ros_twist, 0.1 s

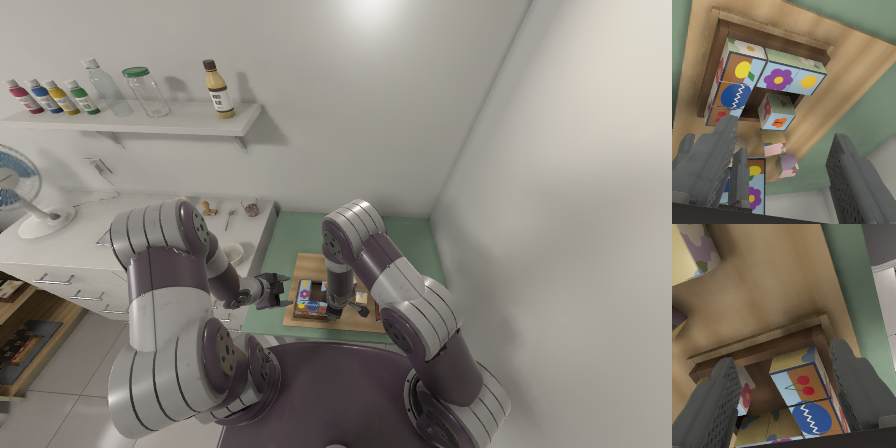R 316 35 90, 16 8 -98, -97 21 -14, 66. L 320 195 181, 41 -35 -84, 90 28 33, 66. Base. Camera 20 8 876, 65 5 -75, 8 -100 0

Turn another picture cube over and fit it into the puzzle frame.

right_twist: {linear: {x: 0.012, y: -0.152, z: 0.030}, angular: {x: 0.00, y: -0.50, z: -0.43}}
right_gripper: {position: 0.066}
left_twist: {linear: {x: 0.000, y: 0.000, z: 0.000}, angular: {x: 0.00, y: 0.00, z: 0.00}}
left_gripper: {position: 0.066}
cmd_vel: {linear: {x: 0.000, y: 0.000}, angular: {z: 0.00}}
